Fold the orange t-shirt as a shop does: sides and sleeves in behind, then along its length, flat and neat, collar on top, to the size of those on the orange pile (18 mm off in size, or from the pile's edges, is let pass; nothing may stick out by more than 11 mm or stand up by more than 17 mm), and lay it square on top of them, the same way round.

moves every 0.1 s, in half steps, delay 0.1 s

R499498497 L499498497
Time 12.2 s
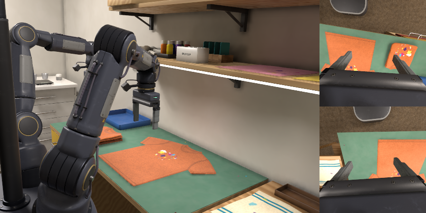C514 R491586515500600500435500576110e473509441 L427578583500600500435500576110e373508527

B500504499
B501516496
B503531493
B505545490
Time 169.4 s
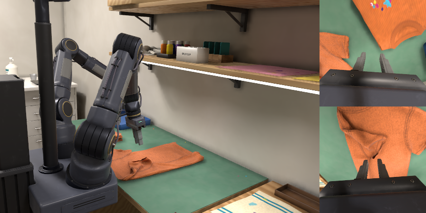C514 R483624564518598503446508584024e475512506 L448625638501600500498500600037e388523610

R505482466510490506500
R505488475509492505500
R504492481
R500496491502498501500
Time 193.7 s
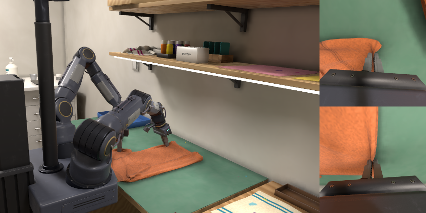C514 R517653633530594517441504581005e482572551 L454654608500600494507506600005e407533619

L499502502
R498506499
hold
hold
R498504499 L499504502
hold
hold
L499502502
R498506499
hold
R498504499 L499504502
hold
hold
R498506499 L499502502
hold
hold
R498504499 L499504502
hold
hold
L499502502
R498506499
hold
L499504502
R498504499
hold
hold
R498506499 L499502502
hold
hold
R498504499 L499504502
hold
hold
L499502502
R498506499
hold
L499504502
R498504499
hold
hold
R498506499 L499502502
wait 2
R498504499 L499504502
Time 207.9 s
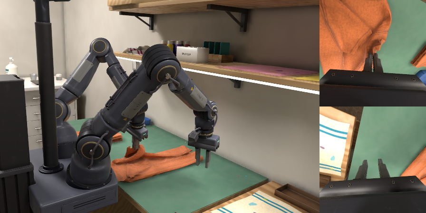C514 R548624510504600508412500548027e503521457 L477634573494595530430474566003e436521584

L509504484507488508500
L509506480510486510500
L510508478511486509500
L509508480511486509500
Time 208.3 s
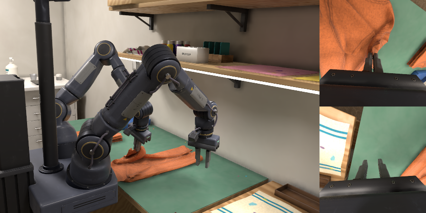C514 R548624510504600508412500548027e503521457 L479635569486593535426467559003e443524580

L511510481510484510500
L511510481510484510500
L511512481509486512500
L509514480511488513500
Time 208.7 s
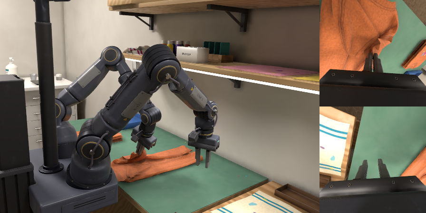C514 R548624510504600508412500548027e503521457 L482637565475588540423457548003e451529574

L509516480511488513500e540542477
L508516482509488512500
L507518483509488512500
L508520482509490512500
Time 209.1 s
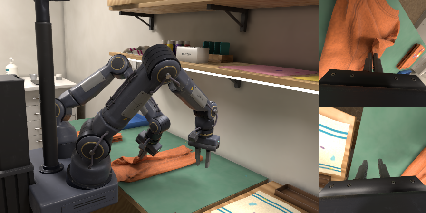C514 R548624510504600508412500548027e503521457 L485641560461582543424445536003e462540567

L508520482509490512500
L507522483507492513500
L505520487506494510500
L503516490505496507500
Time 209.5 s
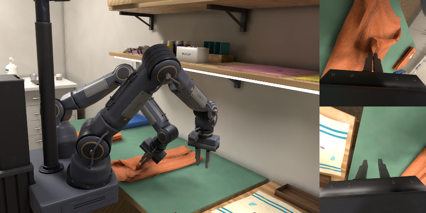C514 R548624510504600508412500548027e503521457 L487646557451575545428436527003e468549561

L501510494
L499504497501500503500
hold
hold
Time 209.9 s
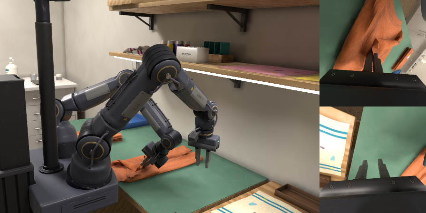C514 R548624510504600508412500548027e503521457 L488648555448572546430434525003e469552559

hold
L497500501
hold
L497502501
L497504501500500500510
L499504502500500500504
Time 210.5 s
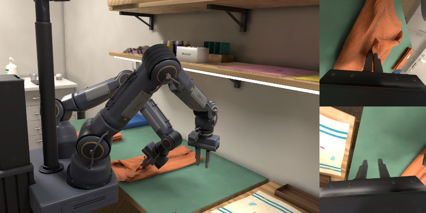C514 R548624510504600508412500548027e503521457 L488648555448572546430433525003e469553559

L499502502500500500509
L500498500
L498494499500500500517
L498492499
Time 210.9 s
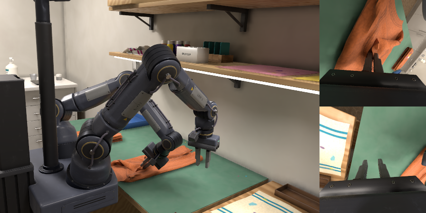C514 R548624510504600508412500548027e503521457 L488648555448572546430433525005e469553559

L501492498501500498515
L507488495498502495500
L517482491496506491500
L523478488495506488500
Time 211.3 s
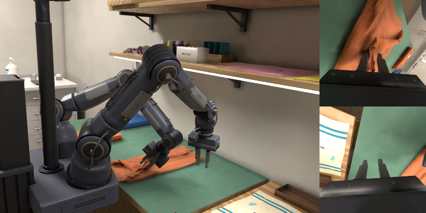C514 R548624510504600508412500548027e503521457 L489646555450574546429435527023e469552559

L527474485496506486503
L520472488494508485500
L513472493493510487500
L503474499489512487500
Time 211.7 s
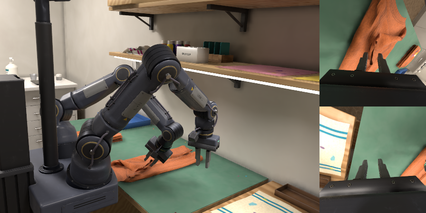C514 R548624510504600508412500548027e503521457 L495641552460580545424444533026e466546558

L496476500485516485500
L488476505485516485500
L485476506485516485500
L483476509485518485500e459456541
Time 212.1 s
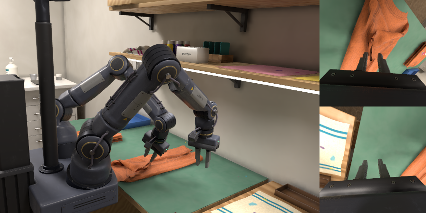C514 R548624510504600508412500548027e503521457 L494636552474587541423455546026e460537563

L478476511485518485500e455458544
L473476515486516483500
L469476515486516483500
L464474519485518485500
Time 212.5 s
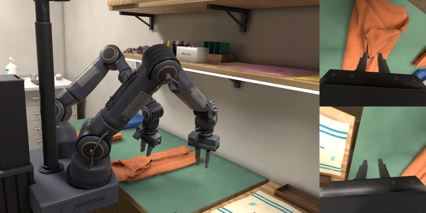C514 R548624510504600508412500548027e503521457 L490631555490594534426470560026e450527572

L460476521485516485500
L455478523485516485500
L452478524487516486500
L450478524486514488500
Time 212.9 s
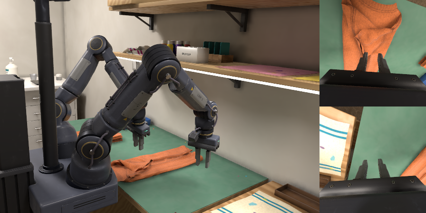C514 R548624510504600508412500548027e503521457 L480626560506597523433487573026e430516582

L450480524488514489500
L455484523491512491500
L461488520493510492500
L472492514494506494500
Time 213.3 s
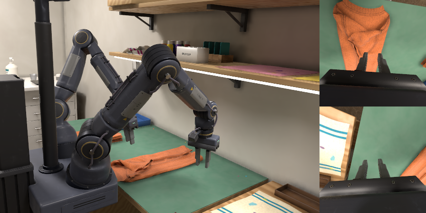C514 R548624510504600508412500548027e503521457 L471622565515598515439498580026e414511587

L481494510495504497500
hold
L496498500500500500500
hold
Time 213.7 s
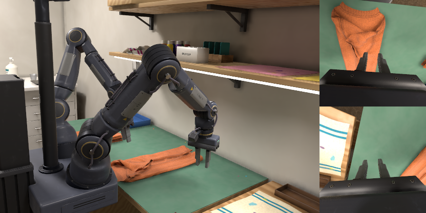C514 R548624510504600508412500548027e503521457 L468622566517598512441500581026e409510588

hold
R494498506500494500500
R490496513501488498500
R485494526501480498500
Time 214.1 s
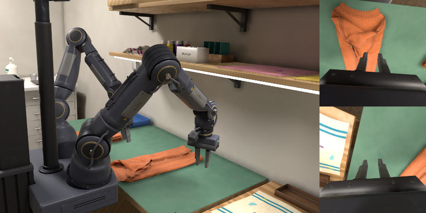C514 R547624511504600508410500544027e503521457 L468622566517598512441500581026e409510588

R480490535503474499500
R478490543503470499500
R476490544503466499500
R475490545503464499500
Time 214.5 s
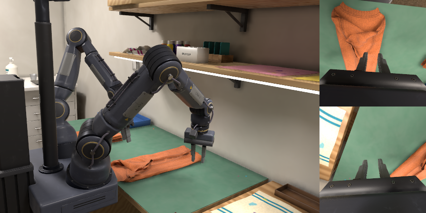C514 R543622520502599511403500524027e505522459 L468622566517598512441500581026e410510588

R477488545502466501500
R476490546503466502500
R475490545504466500500
R475490545503466499500
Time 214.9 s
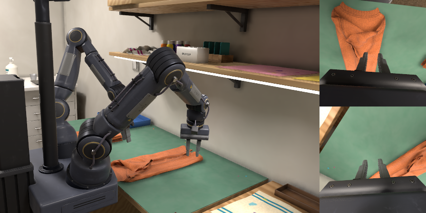C514 R539621528499599513400499501027e507523461 L468622566517598512441500581026e410510588

R475490545503466499500
R477490545504466500500
R477490545504466500500
R477490542503466499500
